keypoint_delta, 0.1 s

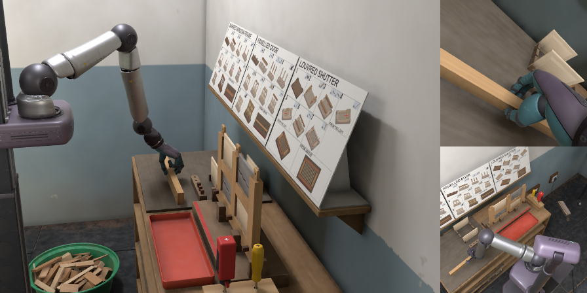R -183 842 1952, -3 100 -1, 97 3 23, 21, tips 14 30 125, 23 66 125, 4 66 124, -10 40 66, -21 40 59. Camera 1653, 1 35 94, 100 -3 0

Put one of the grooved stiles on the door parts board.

R500501500489499497509500502t501493499i500507500m500507500r500500500l500500500
